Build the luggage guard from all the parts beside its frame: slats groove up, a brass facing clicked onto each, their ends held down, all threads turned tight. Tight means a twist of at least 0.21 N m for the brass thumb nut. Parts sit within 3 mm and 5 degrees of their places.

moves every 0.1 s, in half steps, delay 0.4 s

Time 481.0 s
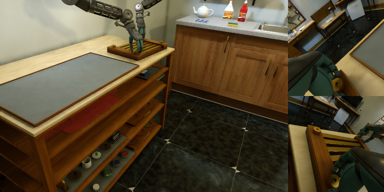C530 R500598670500600500527500404039t514520625i524574626m507574626r490541562e564499703 L488598578500600500421500561040t515480624i524426626m506426625r490460563e395518568

R500500500502408498500 L502500500502408500500
R498500500502416498500t501501500 L500500500502416500500e545476400
R502500500502418498500 L502500500500418502500e548480418
R500500502502418498500 L502498502500418502500e553484427
R500500502502418500500 L504498501500416500500e573484422
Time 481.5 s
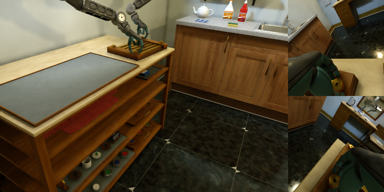C530 R500598671500600500593500464039t514520625i524574626m507573626r490540566e543499705 L487598578500600500404500473038t515480624i524427625m506426625r490460566e394511534

R500502500502416500500 L502500502502414500500
R502500500502412498500 L502500500502410502500e611480420
R500500500502430498500 L500500498500426502500
R500500500500464500500 L500498502502460502500
R498500500
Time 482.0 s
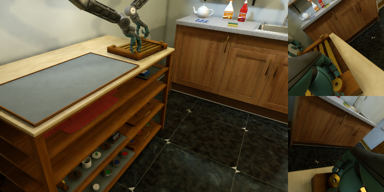C530 R500598671500600500593500537038t515520625i524573626m507573626r490540566e531497705 L487598578501600499447500415038t515480624i524427625m506426625r490460566e408506513

hold
hold
hold
Rt500507500i500494500m500494500 Lt500495500i500504500m500505500
hold
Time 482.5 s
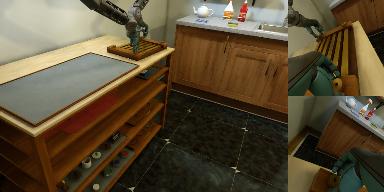C530 R500598671500600500571500570038t515520625i524573626m507573626r490540566e526494705 L487598578500600500485500401038t515480624i524427625m506426625r490460566e424503501

Rt500507500i500494500m500494500 Lt500495500i500504500m500505500
Rt500506500i500493500m500494500 Lt500496500i500504500m500505500
Rt500501500i500493500m500494500 Lt500496500i500504500m500505500
Rt500504499i500497499m500498499 Lt500501500i500504500m500505500
Rt501511497i499496498m499497498r500500498 Lt500501500i500504500m500500499
Rt501517495i499495498m499495497r500500497 Li500504500m500500499
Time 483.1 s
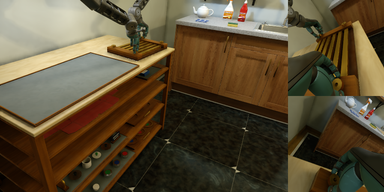C530 R500598671500600500571500570026t515526625i524568626m507567626r490540566e526494705 L487598578500600500485500401029t515475624i524431625m506431625r490460566e425503501

Rt501517495i499493498m500493497r500500497 Lt500498499i499500500m500502499
Ri499492498m500492497r500500497 Lt501493498i499502499m500505499
Rr500500497 Lt501490498i499503499m500506499r500500497
Rr500500497 Lt501490498i500505498m500506498
R500498500500506500500r500500497 L500500500498506500500r500500497
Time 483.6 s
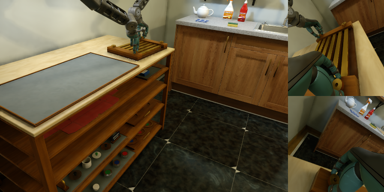C530 R500598671500600500571500570022t515528625i524565626m506566626r490540564e526494705 L487598578500600501485501401025t515475625i524436626m506434625r490460566e425503501

R500498500500536500500 L500500500498536500500i499505499m500506498r500500497
R500498500500570500500r500501497 L500500500500570500500
R500498500500584500500 L500500500502586500500i499503499r500500497
R502498500498582500500 L500500498500582498500t499489498i499504499m500506498r500499497
R502498500498578502500t503516496i498492498r500501499 L500500498500578498500t498487497i499505499m500507498e420516581
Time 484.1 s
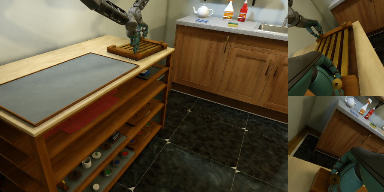C530 R500598671500600500572500569022t515529625i524565626m506565625r490540559e526494705 L487598578500600500484500401022t515473624i524436625m506435625r490460563e424503501

R502498500500578502500 L500500498500578498500t498486496m500508497r500499498e439516576
R502500500500580500500 L500500500500580500500i499506498r500499498e455518572
R502500500498580500500 L500500500500582500500e460520581
R502498500498586502500 L500500502500588498500r500499499
R502500500498598502500e565498502 L500500502500600498500
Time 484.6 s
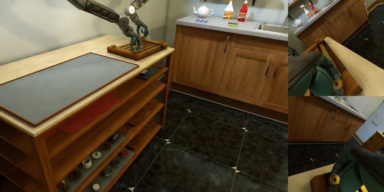C530 R500598671500600500600500509022t514528625i524565626m506565625r490542556e534498705 L487598578500600500426500432022t517473624i523436625m506435625r490459558e403507517

R502500500500610502500 L500500502500610500500e482534643
R502498500500616502500 L502500502500616500500
R502500500498618502500 L502500502500620500500
R502500500498618502500e599484487 L502500502500620500500
R502500500500618502500 L503500504500620500500t497487497i500505499r500499500
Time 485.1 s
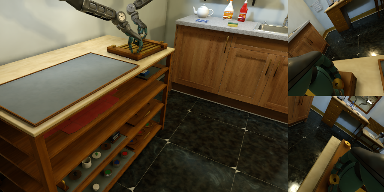C530 R500598671500600500578500437022t515528625i524565626m506564625r490542556e547500705 L487598578500600501400500503021t516473624i523437625m506435625r490458556e393512541

R502500500500618502500 L503500504500620500500
R504500499501602504500 L503500504500602500500
R504498499501558504500 L503500504500558502500
R502500500 L503500504500520502500
hold
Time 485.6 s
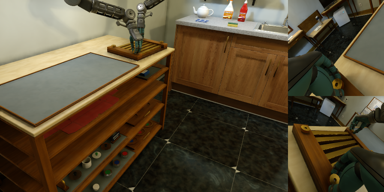C530 R500598671502600500484500401021t515528625i524565626m506564625r490542556e570497702 L487598578501600501452499588021t516473624i524437625m506436625r490457556e399520577

Lt497489497i499504499
Lt498487496m499509496
R502500500500500500500
Rt504516495i498491497r500501500 Li499505498
R504500499
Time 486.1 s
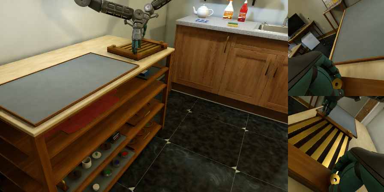C530 R500598671501600500441500419021t514529625i524565626m506565625r490542556e581495699 L487598578501600501497499600021t515473624i524437625m507435625r490457556e408522591

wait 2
R504500499500498500500t503510498i499495499m500496499 L504500501500498500500t498493498i499503499m500506498
R504500499500492500500t500502500i500499500m500499500 L504500501500492500500t500499500i500501500m500501500
R502500500500474498500t500498500i500502500m500502500 L504500501500474500500t500502500i500498500m500498500
R502500500502452498500t500496500i500504500m500504500e464506514 L504500501500452500500t500504500i500496500m500496500
R502500498502424500500t500492499i500508499m500507499r500499501 L502500500500426498500t500507500i500493500m500493500r500501501
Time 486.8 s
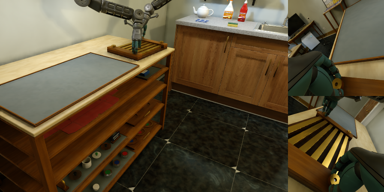C530 R500598671500600500441500419021t514529625i524565626m506565625r490543556e581495699 L487598578501600501497499600021t515472624i524437625m506435625r490457556e408522591

R500500498500404500500t501492500m500507500r500499505 L500500500500404500500t500505500i499493500r500501505
R496500499500392498500t501496500i500504500m501503500r500497506e410518520 L498500498500392500500r500503507
R496498499500388498500r500498506 L500500498500390500500i500498500r500502507
R498498500502388498500r500499505 L500500498500390500500r500501505
R500500500502390498500i500499500e408506510 L500500498500390498500
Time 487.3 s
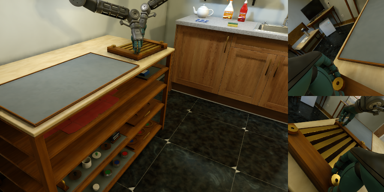C530 R501598671500600500479500402034t514522624i524571625m506572625r490542557e575496701 L488598578501600501457500590033t515478624i524430625m506429626r490457557e402521582

R500500500502392498500r500500502 L500500498500392498500
R498500502502394498500 L500500498500396500500r500500501
R500500500502402498500 L502498498500404500500
R500500498502412498500 L502498498500412500500e549474387
R500500500502418498500 L500500500500418502500e550476407
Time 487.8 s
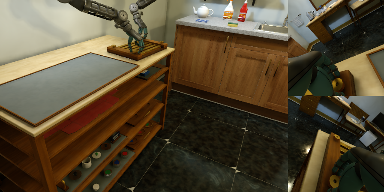C530 R500598671500600500569500428039t515520625i524574625m507573625r490540565e552500705 L488598578500600500401500515038t515480624i524427625m506427626r490460565e392515550

R498500502502418498500 L500500500500418502500e554480421
R500500500502418500500 L502500500502418502500e562484428
R500500500502416500500 L502500500502416502500
R500500500502414498500e458480503 L502498502500412502500e599482422
R500500500502420498500 L502500498500418502500
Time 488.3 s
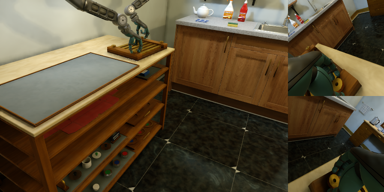C530 R500598671500600500600500502038t515520625i524573625m507573625r490540566e537499705 L487598578500600499421499439038t515480624i524427625m506427626r490460566e401508521

R498500500500450500500 L498500500502448502500
R500500502500482500500 L500500500502478502500
R498500502500498500500
R500500500
L500500500
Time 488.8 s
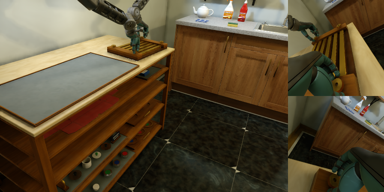C530 R500598671500600501573499568038t515520625i524573625m507573625r490540566e526495705 L487598578500600499480499402038t515480624i524427625m506427626r490460566e421504503

hold
L498500500
hold
hold
Rt500502500i500499500m500499500 Lm501502499
Rt500506500i500495500m500495500 Lt500496500i500504500m501506499
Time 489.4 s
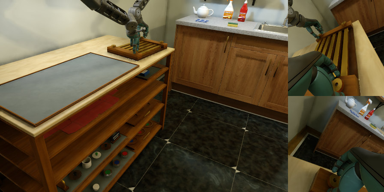C530 R500598671500600500571500570038t515520625i524573625m507573625r490540566e526494705 L487598578500600500485500401038t515480624i524427625m506427626r490460566e425503501

Ri500495500m500495500 Lm500505500
Rt500505500i500495500m500495500 Lt500496500i500504500m500504500
Rt500505500i500495500m500495500 Lt500497500i500504500m500504500
Rt500500499i500495500m500495500 Lt500497500i500504500m500505500
Rt500499500i500495500m500495500 Lt500497500i500504500m500504500
Ri500499500m500497500 Lt500501500i500504500m500499500
Rt501508499i499498499m500498499 Li500504500m500499500
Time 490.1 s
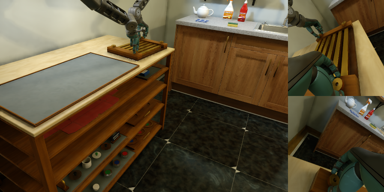C530 R500598671500600500571500570027t515525625i524567625m507567625r490540566e526494705 L487598578500600500485500401028t515475624i524431625m506433625r490460566e425503501

Rt501515497i499496499m500497498r500500497 Li499504500
Rt501518495i499493498m499495497 Lt500495499i499501499m500503499
Rt501516496r500500497 Lt500491499i499503499m500505499r500500497
Ri499491498m500493498r500500497 Lt500493499i499502499m500504499
R500500500500522500500 L500500500500522500500t500493499i499504499m500504499r500500497
R500500500500556500500r500500497 L500500500500556498500t500492498m500505498r500500497
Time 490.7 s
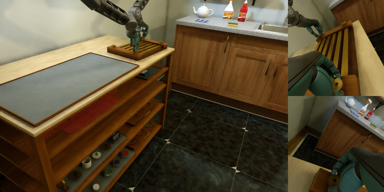C530 R500598671500600500571500570023t515526625i524564626m507564625r490540565e526494705 L487598578500600500485500401025t515476624i524436626m506434625r490460566e425503501

R498500500498580502500 L500500500500580498500t501491498i500505499r500500497
R500500500498584502500t503516496r500501497 L500500500500586498500r500500497
R500500500498582502500 L500500500500584498500t500489497i499506498m499506498r500499497e412518583
R500500500500580500500 L500500498500582498500t500488497e433516577
R500500500500580500500t504516496i498492497m499493497r500501499 L500500498500582500500t499487497i499507498m500507498r500499497e449516575
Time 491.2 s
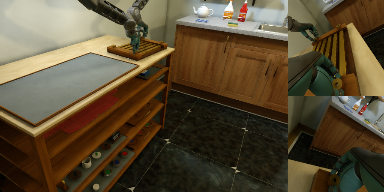C530 R500598671500600500582499557021t514527624i524564626m507563625r490540560e528496705 L487598578500600500468500405022t515473624i523436625m506436625r490460562e419504504

R500500500498580502500 L500500500500582498500e452520584
R502500500498584502500 L502500500500584498500t499488497m500507497r500499498
R502500500498594502500m500494498r500501499 L502500500500596498500
R502500500498606500500e573498499 L502502500500608500500
R502500502500614502500 L500502500500616500500
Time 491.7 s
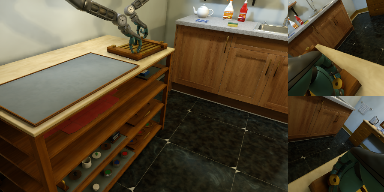C530 R500598671501600501599499486021t514527625i524563626m507563625r490541557e537499705 L487598578499600500412500452021t516472624i524436625m506436625r490458558e399508523

R504500501500616502500 L500500500500620498500
R504500501498618502500 L502500500500622500500
R504502501498620502500e599482485 L502500500500622500500
R504502501500620502500 L502500500500622502500
R506500501500614502500 L500500502498616502500
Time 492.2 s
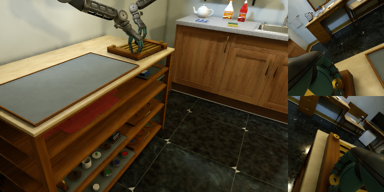C530 R500598670501600500552500415021t514527625i524564625m506563625r490543556e554500704 L487598578500600502407499536021t515473624i524437625m506436625r490457556e392515554

R506500499500576502500 L502500502498578502500
hold
Rt506514496m499491496 L500500502500506500500
Lt500492498i499503499m500504499r500499500
hold
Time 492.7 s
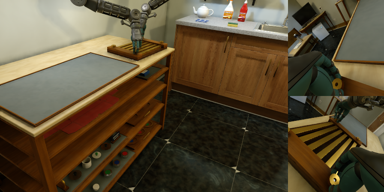C530 R500598671501600500452500412021t514528624i524564625m506564626r490543556e578496700 L487598578501600501486499599021t515473624i524437625m506436625r490457556e405521589

hold
Lm500505498
hold
L504502501
hold
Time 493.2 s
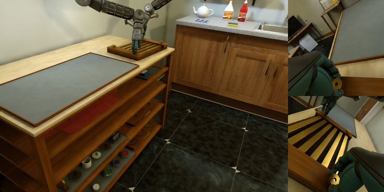C530 R500598671500600500440500420021t514528624i524565626m506564625r490543556e581495699 L487598578501600501501499600022t515473624i524436625m506435625r490457556e408521593

hold
Rt503512497i499492498m500494498 L502500500500498500500
R506500499500492500500t501505499i500497499m500498499 L502500500500492500500t500497499i500502499m500502499
R506500497500472500500t500499500i500501500m500501500 L502500502500476500500t500501500i500499500m500499500
R504502497502450498500t500497500i500503500m500503500 L504500501500454500500t500503500i500497500m500497500
R504502497502422498500t500495500i500504500m500504500e442512519 L504500499500426500500t500505500i500495500m500495500
R502500498500402498500t501492500i499508500m500508500r500499504 L502502498500404500500t500506500i500492500m500492500r500502504
R498498498500392500500t501494500i499505500m501508499r500499505 L498500498500394498500t500504500i499493500m500494500r500501505
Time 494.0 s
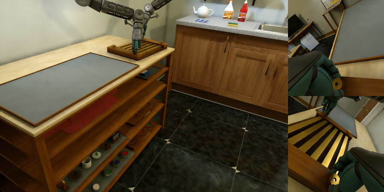C530 R500598671500600500443500418022t515528625i524566626m505565625r490543556e581495699 L488598578501600501497499600023t515474624i524436625m506435625r490457556e408521592

R495500497500390500500t500497500m501504500r500499506 L498500498500390498500i500496500m500497500r500501505
R500500498502390498500r500499505e407510514 L500500498500390500500r500501505
R498500500502390498500m500499500r500499505 L500500498498392500500i500501500r500501505
R498500500502390498500t500501500 L500500500500392500500r500501504
R498500498502392498500e419498502 L502500498500394500500
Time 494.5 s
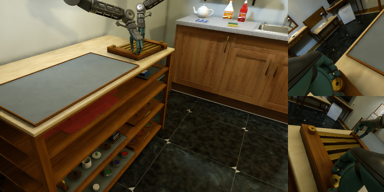C530 R500598670500600500515500401039t515520625i523573626m506574625r490542560e567499702 L488598578500600501429500571038t515480624i524426625m506426625r490458560e396519573

R500500498502400498500 L501498496500402498500
R498498500502410498500 L500498498502410500500e545472384
R500500500502416498500 L500500500502416502500e550478403
R500500500502418500500 L504500499500418502500e554484419
R500500500502418500500 L502500502500418500500e561484426
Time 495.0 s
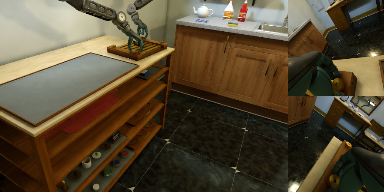C530 R500598671500600500590500456038t515520625i523573626m506574625r490541566e545500705 L488598578500600499402500483038t515480624i524427625m506426625r490459566e393512539

R498500502502418498500 L502498502502416500500
R500500500502416498500 L502498500500414502500e599482418
R500500500500426500500 L501500496500424502500
R500498500500456500500 L500500502500454502500
hold
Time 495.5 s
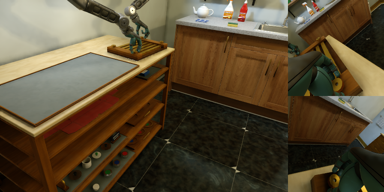C530 R500598671500600500596500529038t515520625i523573626m506574625r490541566e533498705 L487598578501600499440500420038t515480624i524427625m506426625r490459566e405507515

R498500500
hold
hold
R500500500500500500500
R498500500
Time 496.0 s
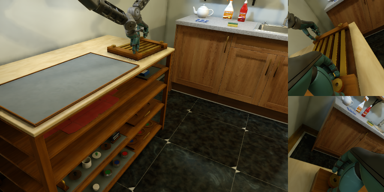C530 R500598671500600500575500566038t515520625i523573626m506574625r490541566e527495705 L487598578501600499478499402038t515480624i524427625m506426625r490459566e422503502

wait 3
Rt500505500i500494500m500495500 Lt500496500i500504500m500505500
hold
Rt500505500i500494500m500495500 Lt500496500i500504500m500505500
Rt500505500i500494500m500495500 Lt500496500i500504500m500505500
Rt500505500i500494500m500495500 Li500504500m500505500
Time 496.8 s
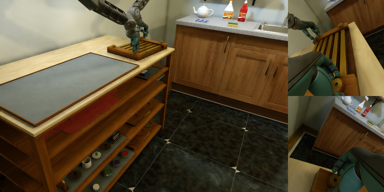C530 R500598671500600500575500566038t515520625i523573626m506574625r490541566e527495705 L487598578500600499478499402038t515480624i524427625m506426625r490459566e422504502

Rt500500499i500498500m500495500 Lt500496500i500504500m500505500
Rt500504499i500496499m500499500 Lt500502500i500504500m500503500
Rt501517495i499491497m500494497r500500498 Li500504500m500500499
Rt503528491i498486495m500489495r500500497 Lt500497500i500501500m500502499
Rt503532488i498484494m499487494r500500497 Lt501484497i499505498m500508497r500500498
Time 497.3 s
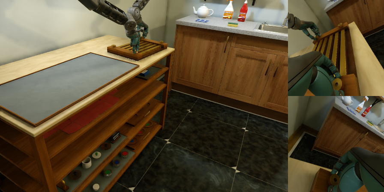C530 R500598671500600500575500566024t515527625i524565626m506566625r490541566e527495705 L487598578500600499478499402026t515475624i524434625m506434625r490459566e422504502

Rm499487494r500500497 Lt502478494i498509497m500511496r500500497
Ri497484494m499486494r500500497 Lr500500497
R500500500500510500500r500500497 L500500500502510500500t502479494i498510497m499511496r500500497
R502500500500544500500r500501497 L502500500502542500500t503479493i499511496r500500497
R502500500498574500500 L502500500502572500500t503478493m499511495r500500497
R502500500498586500500r500501497 L500500500502582500500t503476492i499512496m500512495r500500497
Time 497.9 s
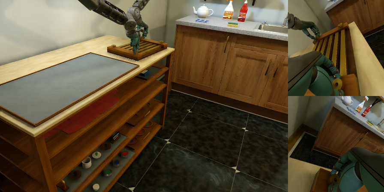C530 R500598671500600500575500566020t516529624i524563625m506564625r490541562e527495705 L487598578500600499478499402022t515473624i524436625m506436625r490459564e422504502

R504500497498582500500 L502500498500580500500t502474491m500512495r500499497e414516582
R504500497500580500500 L502500498500580500500t502471489i497514495m500513494e431516579
R504500497500580500500r500501499 L502500498500582498500m500514494r500499498e447518577
R501500496498582502500 L502500498500582498500r500499498e456520582
R501500496498586502500 L502500500500586498500i498515495
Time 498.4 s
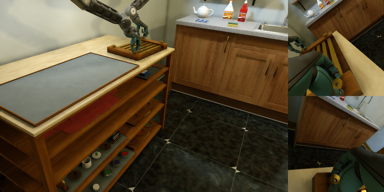C530 R500598671500600500596500528020t515529624i523563625m505564625r490542558e532498704 L487598578500600501441500419021t516473624i524437625m506438625r490459559e409506512

R501500496498594502500e559500501 L502500498500596500500
R501500496498602502500 L502500498500604500500e477530635
R501500496498606502500 L502502498500608500500
R499500496498608502500 L502502498498608500500
R500500498498608502500 L502500500498610500500
